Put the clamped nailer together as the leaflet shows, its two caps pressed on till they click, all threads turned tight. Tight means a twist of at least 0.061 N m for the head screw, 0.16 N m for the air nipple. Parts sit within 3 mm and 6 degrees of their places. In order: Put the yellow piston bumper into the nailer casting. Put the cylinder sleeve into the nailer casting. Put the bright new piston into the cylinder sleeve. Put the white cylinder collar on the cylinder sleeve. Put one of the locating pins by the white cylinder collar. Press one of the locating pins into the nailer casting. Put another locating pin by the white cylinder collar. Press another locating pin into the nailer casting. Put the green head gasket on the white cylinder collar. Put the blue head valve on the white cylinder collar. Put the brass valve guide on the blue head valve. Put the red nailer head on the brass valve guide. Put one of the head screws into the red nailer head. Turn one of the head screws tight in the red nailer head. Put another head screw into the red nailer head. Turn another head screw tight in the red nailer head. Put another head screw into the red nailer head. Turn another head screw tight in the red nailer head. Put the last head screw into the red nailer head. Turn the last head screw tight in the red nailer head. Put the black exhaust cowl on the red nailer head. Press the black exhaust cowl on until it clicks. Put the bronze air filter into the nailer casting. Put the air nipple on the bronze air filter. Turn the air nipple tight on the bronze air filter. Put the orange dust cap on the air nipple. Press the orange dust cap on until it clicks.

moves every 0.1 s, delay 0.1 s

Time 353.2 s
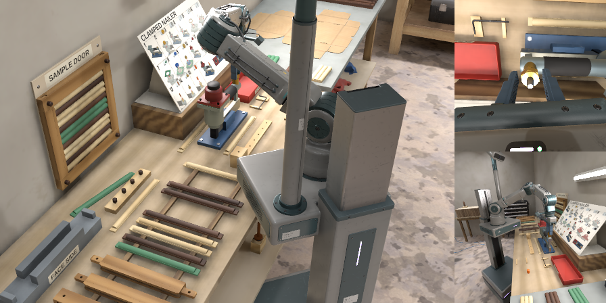C536 R507754706500600500472500404037e494675622

R500500500500458500500e507490501
R500500500500448500500
R500500500500446500500
R500499500500446500500e510487502
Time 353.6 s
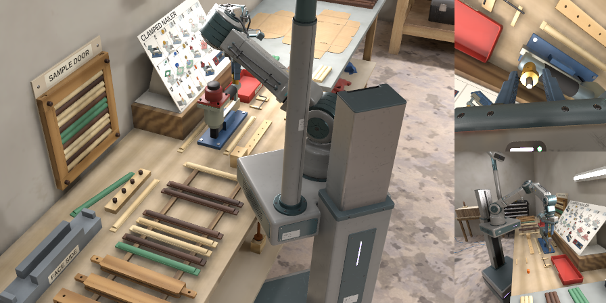C536 R507754706500600500531500405037e497671623

R500499500500446500500
R500500500500446500500
R501500500500446500500e512487503
R501500500500446500500
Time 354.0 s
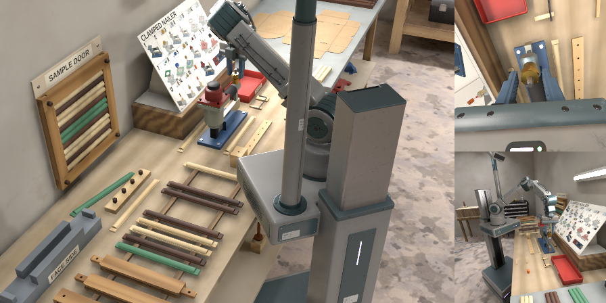C536 R507754706500600500589500454037e502665624

R499500500500445500500
R500499500500445500500e513488504
R500499500500446500500
R500500500500446500500
